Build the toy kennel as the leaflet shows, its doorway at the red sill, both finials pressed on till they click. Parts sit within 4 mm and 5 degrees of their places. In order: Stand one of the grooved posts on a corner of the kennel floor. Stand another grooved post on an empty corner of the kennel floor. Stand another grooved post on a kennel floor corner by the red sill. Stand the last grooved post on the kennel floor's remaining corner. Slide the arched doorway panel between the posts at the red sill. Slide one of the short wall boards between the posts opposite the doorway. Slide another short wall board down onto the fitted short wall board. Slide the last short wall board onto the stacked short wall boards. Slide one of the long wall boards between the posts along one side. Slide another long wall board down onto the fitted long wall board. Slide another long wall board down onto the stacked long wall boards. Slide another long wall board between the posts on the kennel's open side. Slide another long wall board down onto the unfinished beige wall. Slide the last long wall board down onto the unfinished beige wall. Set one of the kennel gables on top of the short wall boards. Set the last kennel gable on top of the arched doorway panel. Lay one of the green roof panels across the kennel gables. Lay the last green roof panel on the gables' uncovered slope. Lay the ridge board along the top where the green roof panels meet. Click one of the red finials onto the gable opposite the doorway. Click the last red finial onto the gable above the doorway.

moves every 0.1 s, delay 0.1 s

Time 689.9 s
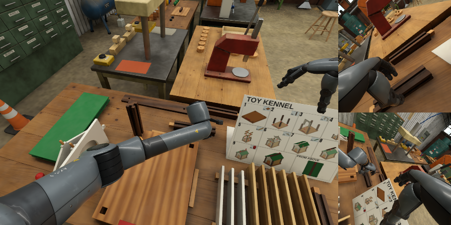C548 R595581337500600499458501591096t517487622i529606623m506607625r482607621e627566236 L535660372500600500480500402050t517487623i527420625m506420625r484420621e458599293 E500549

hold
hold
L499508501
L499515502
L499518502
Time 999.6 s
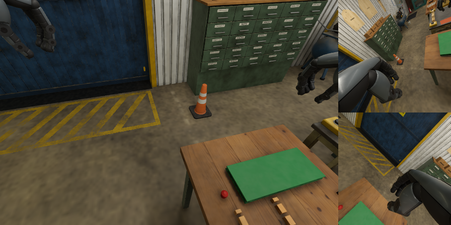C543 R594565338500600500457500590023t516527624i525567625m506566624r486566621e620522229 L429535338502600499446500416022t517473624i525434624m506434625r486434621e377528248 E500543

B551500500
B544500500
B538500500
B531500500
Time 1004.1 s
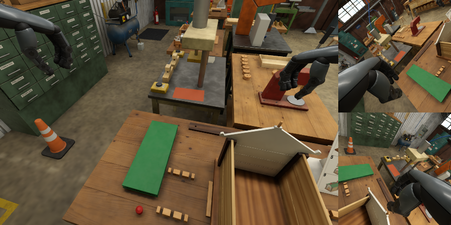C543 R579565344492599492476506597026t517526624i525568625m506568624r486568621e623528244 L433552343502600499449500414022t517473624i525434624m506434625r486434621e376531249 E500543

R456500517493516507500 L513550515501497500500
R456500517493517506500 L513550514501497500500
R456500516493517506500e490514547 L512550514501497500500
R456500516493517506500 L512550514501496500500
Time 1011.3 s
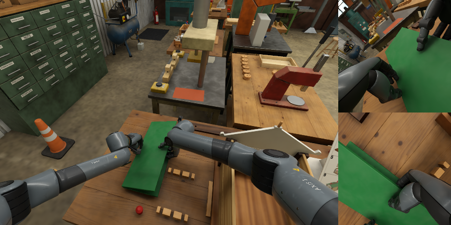C543 R491680374420556521554583487007t517534624i524557626m506558625r486559621e563594299 L459682375501600501474501403022t517473624i525434624m506434625r486434621e407600281 E500543

Rt501509497i500494498m500498499r500498499
Rt503526489i499485493m500494496r500496499
Rt506540479i498477489m500490494r500494498
Rt506541476i498475487m500488493r500494498
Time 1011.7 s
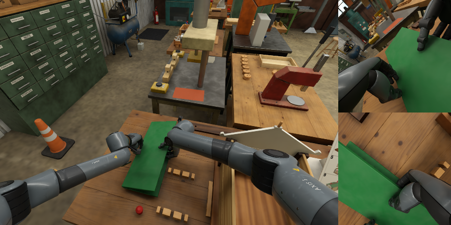C543 R491680374420556521554583487003t516537623i524556625m506557624r486558621e563594299 L459683375501600501474501403022t517473624i525434624m506434625r486434621e407600281 E500543

Rt507540477 Li500497501
hold
Rt507539478
hold
L500497499
L500486499
L498474499500500501500i500500501
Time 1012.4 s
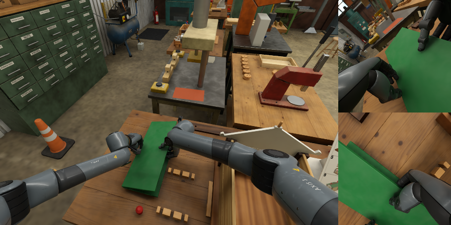C543 R491680374420556521554583487003t516537623i524556625m506557624r486558621e563594299 L459680375501600500474501403023t517473624i525431625m506434625r486434621e406599281 E500543

L494465496i500502500
R500495500 L488460491500501500500e473476495
R500486500 L480458486500502500500i500502499e467470490
R500478500 L475458482499502500500
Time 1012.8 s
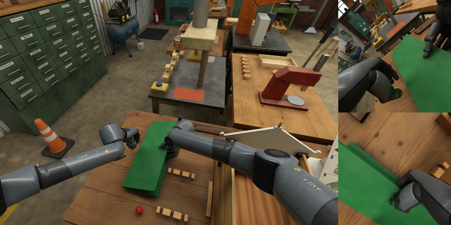C543 R491678374420556521554583487003t516537623i524556625m506557624r486558621e564594299 L454664371500600501473501404022t517473624i525434625m506434625r486434621e395590278 E500543

R500475500 L474457481499502500500
R500470499 L474457480500503500500
R501464500 L474457480500503500500
R500458500 L474457481499502500500
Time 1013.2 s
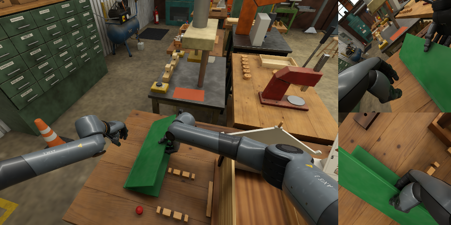C543 R491665374420556521554583486003t516536623i524555624m506556623r487557620e571589300 L443646363500600501469501405022t517473624i525434625m506434625r486434621e382575269 E500543

R500455500e516482505 L474456481499502500500
R500452499e515480506 L474456481499502500500
R500449500e514478506 L474456481500503499500
R500448499t508540477m500490495 L474457481
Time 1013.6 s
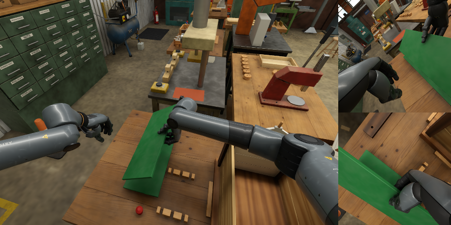C543 R491645374420556521554583486003t516536623i524555624m506556623r487556620e577581303 L431627355500600501466501406022t517473624i525434625m506434625r486434621e375556258 E500543

R500448499 L474456481499502500500
R500455499 L474456481499503500500
R500465500 L474456481
R500478500 L474456481500502500500
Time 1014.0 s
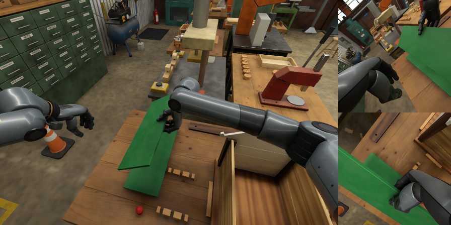C543 R491626374420556521554583486003t516536623i524555624m506556623r487556620e580574304 L420609347500600500463501407022t517473624i525434625m506434625r486434621e375535245 E500543

R500489500 L474456481500502500500
L474456481500502500500
L474457482499502500500
L477463485499502500500
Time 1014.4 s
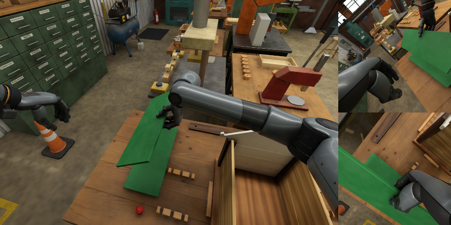C543 R491624374420556521554583486003t516536623i524555624m506556623r487556620e580573305 L409591339500600500460500408022t517473624i525434625m506434625r486434621e381520232 E500543

L483471488500502499500
L489481492
hold
hold
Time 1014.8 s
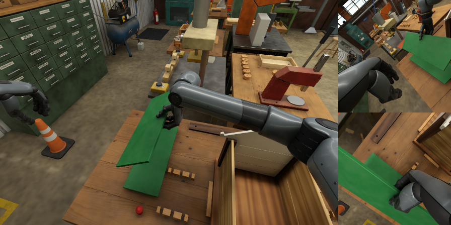C543 R491624374420556521554583486003t516536623i524555624m506556623r487556620e580573305 L404582335501600501459501409022t517473624i525434625m506434625r486434621e383517226 E500543

L500500501
hold
hold
hold
R501498498
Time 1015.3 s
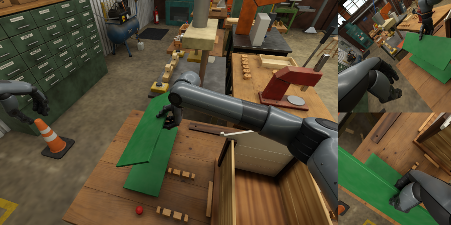C543 R491624374420556521554583486003t516536623i524555624m506556623r487556620e580573304 L404583335501600500459501409022t517473624i525434625m506434625r486434621e383517227 E500543

Rt509541476i498477488m500490496r500495498
hold
hold
B500500499
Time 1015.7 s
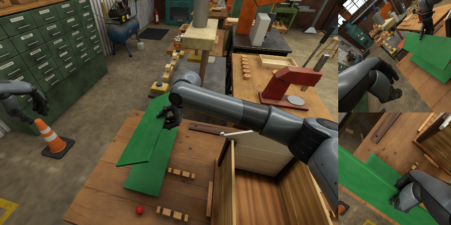C543 R491624374420556521554583486003t517536623i524555624m506556623r487556620e581573304 L404583335501600500459501409022t517473624i525434625m506434625r486434621e383517227 E500543

B500500490
B500500473
R502499500500500501500 B500500454
L504499501500501501500 B500500441
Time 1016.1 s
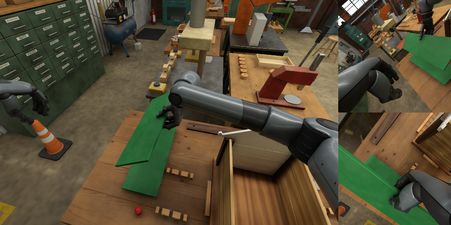C543 R491623374420556521554583486003t517536623i524555624m506556623r487556620e583573303 L404583335501600501459501409022t517473624i525434625m506434625r486434621e384517229 E500543

R505499501 B500500436
B500500440
B500500450
B500500467
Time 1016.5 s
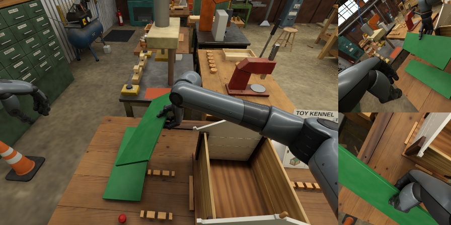C543 R491624374420556521554583486003t517536623i524555624m506556623r487556620e582573302 L404582335500600500458500409022t517473624i525434625m506434625r486434621e382518228 E500543

R496498497 B500500486
L496500497
R497499499
hold
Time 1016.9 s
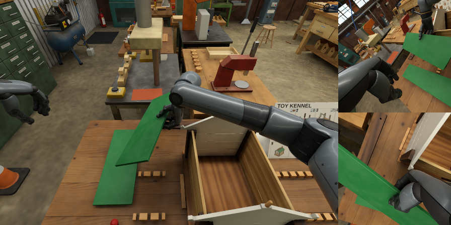C543 R491623374420556521554583486003t517536623i524555624m506556623r487555620e581573304 L404583335500600500458500409022t517473624i525434625m506434625r486434621e383517227 E500543

hold
hold
R506487498500499502500
R510475495500499503500
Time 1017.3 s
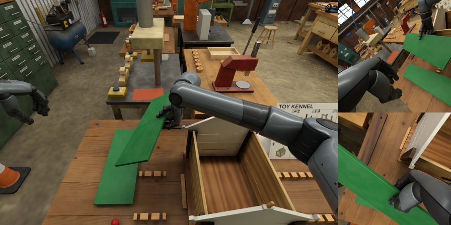C543 R491623374419556521554583486003t517536623i524555624m506556623r487555620e582573304 L404582335500600500458500409022t517473624i525434625m506434625r486434621e383517226 E500543

R514462493501499504500
R517456492501498505500
R520450492501497506500
R521450492500497506500
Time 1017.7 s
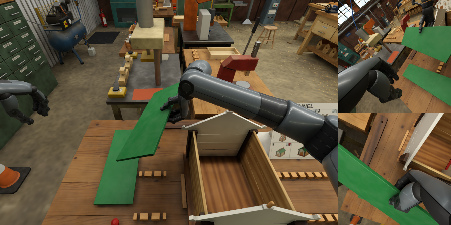C543 R497607371416550520549586488003t517536623i524555624m506555623r487555620e591568301 L404583335500600500458501409022t517473624i525434625m506434625r486434621e383517227 E500543

R520449492500497506500e519481492
R519450492501498506500e518482491
R519450492501498506500e516483491
R520451491500497506500e515485490
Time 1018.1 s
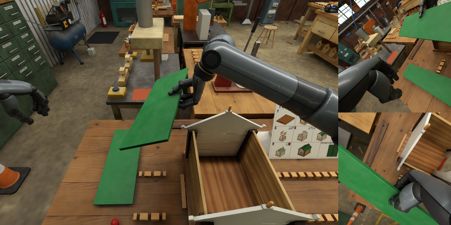C543 R506585368412543518542590491003t517536623i524555624m506555623r487555620e599560297 L404583335500600500458501409022t517473624i525434625m506434625r486434621e383517227 E500543

R524453490500497506500e516486488
R529458488501497507500e519488484 L500500499
R537467485501497507500e524492477
R544476482501497507500e528494471 Le500503499
